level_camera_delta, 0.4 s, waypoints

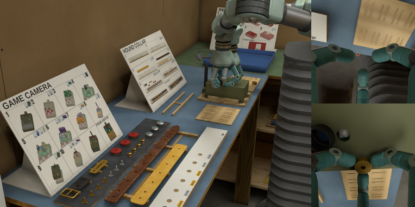R 319 575 1612, 0 100 1, 55 1 -84, 25, tips 0 -21 132, 18 10 132, -18 10 132. L 252 511 1405, 1 100 1, -33 0 94, 29, tips 0 23 133, 20 -11 133, -19 -11 133. Base. Camera 663, 0 38 92, 100 0 0

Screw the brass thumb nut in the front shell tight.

R499501499500382500501t500499500i500500500m500500500 L500500500500500500501t500501500i499499500m500500500 B500500500
